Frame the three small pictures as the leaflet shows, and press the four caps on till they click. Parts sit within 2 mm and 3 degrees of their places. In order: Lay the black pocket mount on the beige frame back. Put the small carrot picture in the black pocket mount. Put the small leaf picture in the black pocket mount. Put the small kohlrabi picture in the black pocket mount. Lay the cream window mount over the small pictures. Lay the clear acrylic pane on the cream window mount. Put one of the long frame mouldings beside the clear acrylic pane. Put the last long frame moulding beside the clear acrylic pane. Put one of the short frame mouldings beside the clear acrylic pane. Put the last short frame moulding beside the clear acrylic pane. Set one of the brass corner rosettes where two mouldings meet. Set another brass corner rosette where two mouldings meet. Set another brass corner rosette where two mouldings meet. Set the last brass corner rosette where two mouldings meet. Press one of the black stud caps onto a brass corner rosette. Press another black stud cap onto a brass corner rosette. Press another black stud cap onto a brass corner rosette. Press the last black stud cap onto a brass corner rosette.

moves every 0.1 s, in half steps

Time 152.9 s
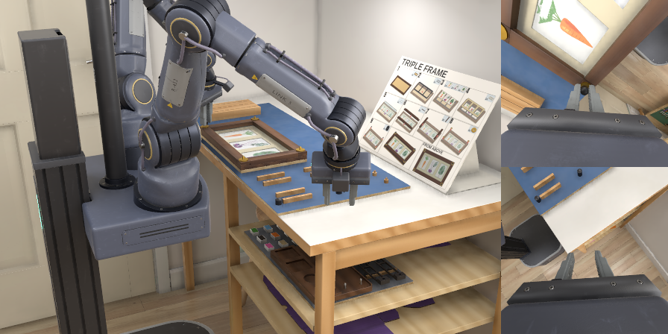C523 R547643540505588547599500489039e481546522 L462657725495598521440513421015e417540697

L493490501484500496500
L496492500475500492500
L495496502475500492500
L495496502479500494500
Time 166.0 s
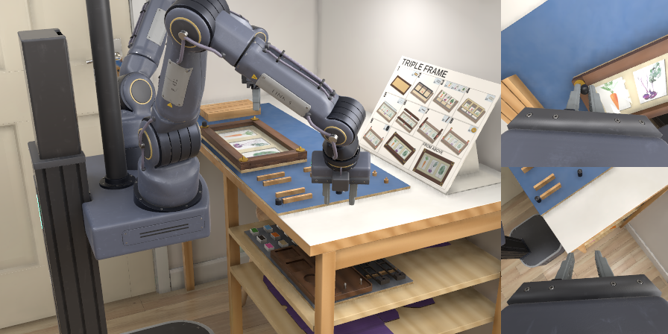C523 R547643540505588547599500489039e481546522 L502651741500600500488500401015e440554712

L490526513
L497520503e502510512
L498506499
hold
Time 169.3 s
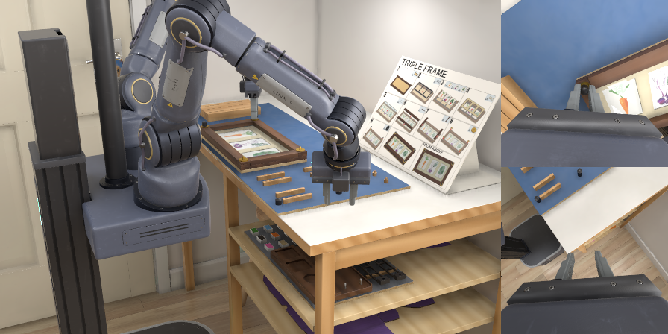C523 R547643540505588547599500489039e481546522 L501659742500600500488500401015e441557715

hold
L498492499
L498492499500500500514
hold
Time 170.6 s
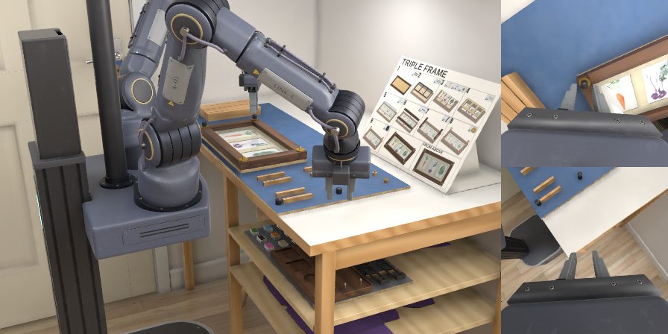C523 R548642545505590544599500488029e481544524 L500652742500600500488500401029e440555713

R507506585482500501500 L433452501
R509510596480500501500 L409466500
R509512596480500501500 L401482499
R509514596480500503500 L397488500
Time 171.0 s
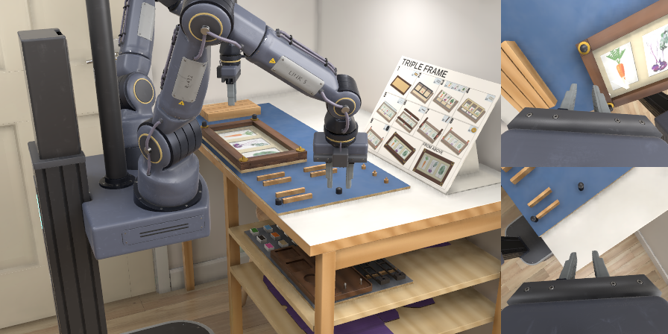C523 R550644566504595530599500489029e485544528 L480646742500600500488500401029e426547707

R510514594481500503500 L399488498
R510514594482500501500 L406490499
R510512594480502501500e569524532 L415490498
R510512594480502503500e574526542 L434492499
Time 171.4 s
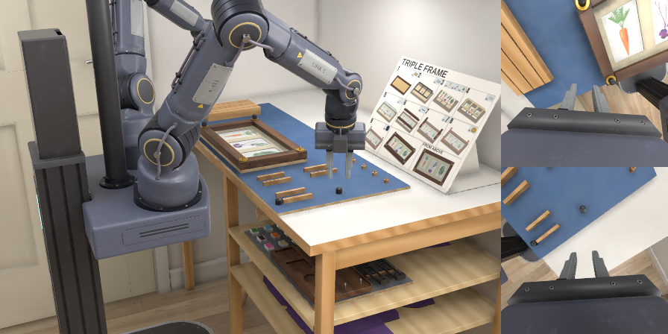C523 R552647584502599517599500489029e499548533 L463644742500600500488500401029e415541699

R511512595482500501500 L455494499
R510514592482500501500 L477498499
R508520583482502501500
R505536558487500501500
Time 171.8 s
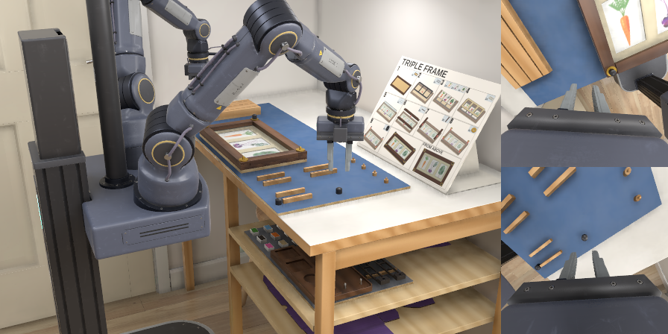C523 R555652606500600501599500489029e514554547 L457644742500600500488500401029e413539696

R503550531 L498498499
R501546509
R497536501
R498520499
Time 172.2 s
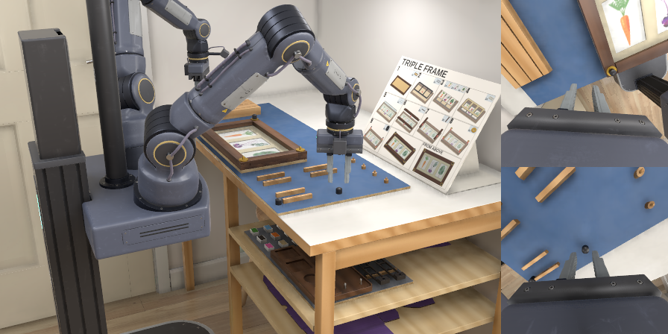C523 R555661608500600500599500489029e520559553 L457643742500600500488500401029e413539696

R499506497
R499500497
hold
hold
R501512503
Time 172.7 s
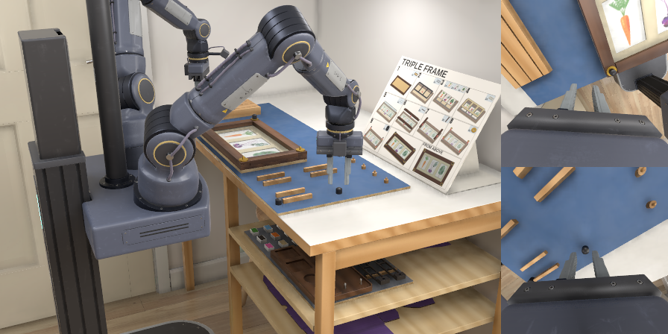C523 R555662608500600500599500489029e520559553 L457643742500600500488500401029e413539696

R505524504
R504528501
R500524500
R496514499
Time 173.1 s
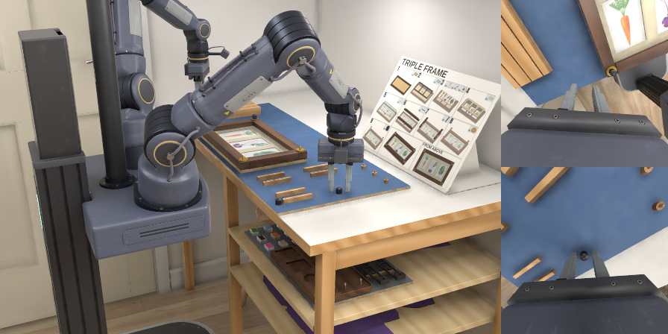C523 R556667609500600500599500489029e523562555 L457643742500600500488500401029e413539696

hold
hold
R500498500500500500471
hold
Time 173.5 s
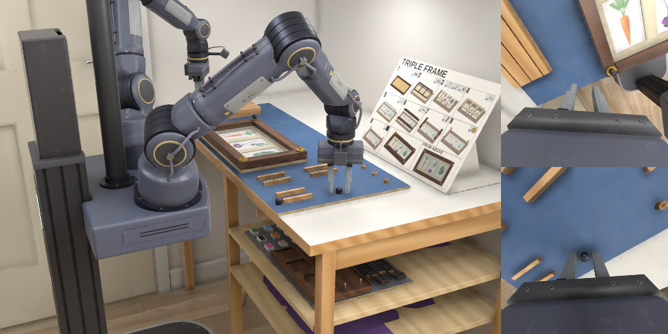C523 R556668609500600500599500489029e523562555 L457643742500600500488500401029e413539696

hold
hold
hold
hold
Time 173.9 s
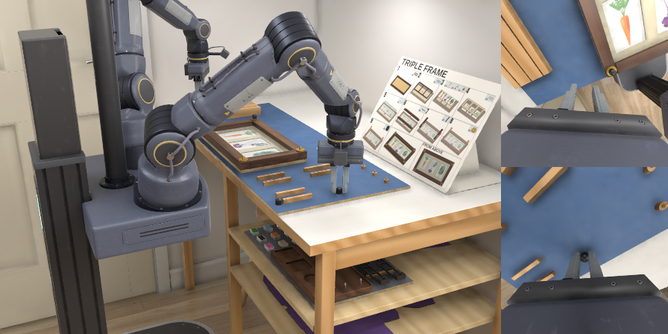C523 R556668609500600500599500489015e523562555 L457643742500600500488500401029e413539696

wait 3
R499498497
hold
R499500497
R499500497
hold
hold
R499474497
R498446499
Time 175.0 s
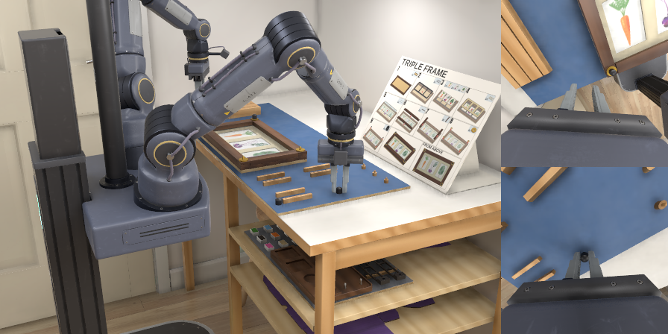C523 R556666609500600500599500489015e523561554 L457644742500600500488500401029e413539696

R494422510
R488416525e475474498
R477442558e493488523
R465476587e510502551
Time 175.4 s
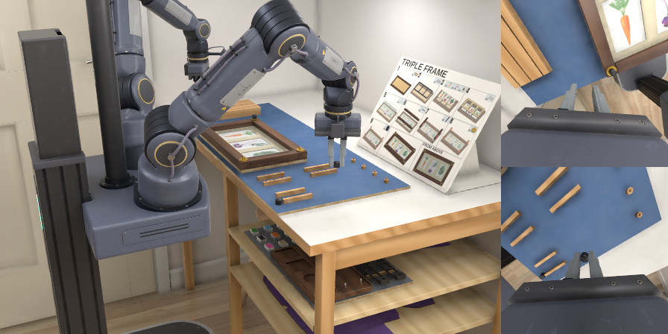C523 R553651615500600501599500489015e518556555 L457643742500600500488500401029e413540696

R458496604e517512569
R460498605e516516573
R461498603e513516576
R459498602e509518579
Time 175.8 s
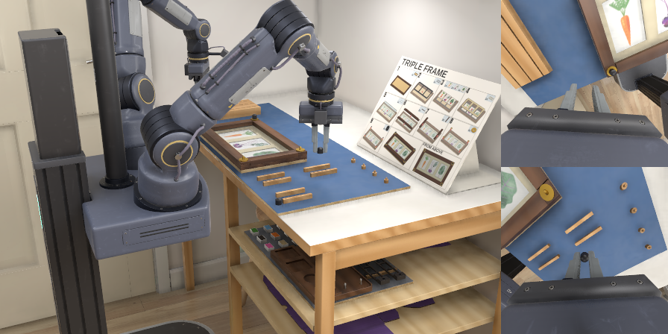C523 R545650638500600500599500489015e521559571 L457643742500600500488500401029e413540696

R460498600e505520579
R460498600e500524582
R465500587e496524574
R472506569e495522561
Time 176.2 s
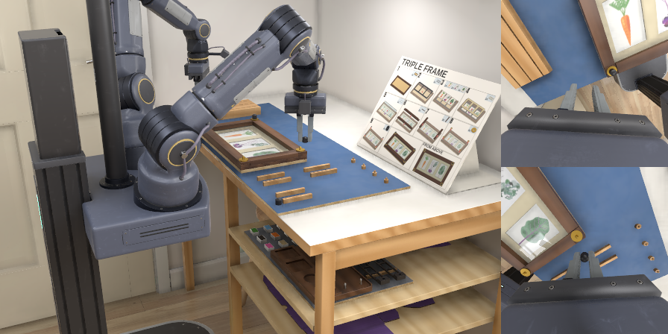C523 R536650660500600500599500489015e521564588 L457644743500600500488500401029e413540696

R484518539e500518539
R494528515e505518519
R499520502
R499506497
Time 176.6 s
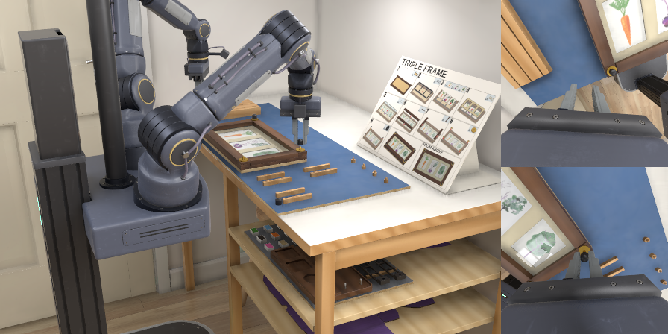C523 R535655665500600500599500489015e521567594 L457644742500600500488500401029e413540696

hold
hold
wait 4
R500502500
R501504503
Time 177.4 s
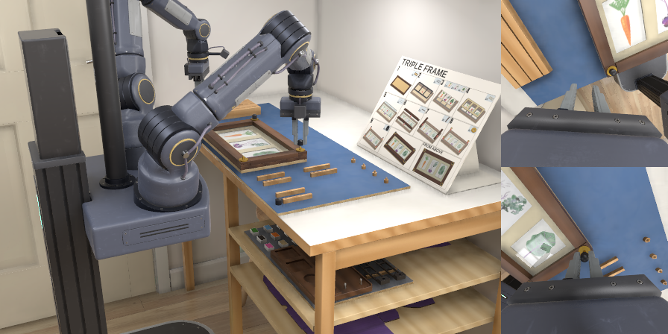C523 R535655665500600500599500489015e521567594 L457644743500600500488500401029e413540696

R499508502
R500510500
R499512497
R499512497
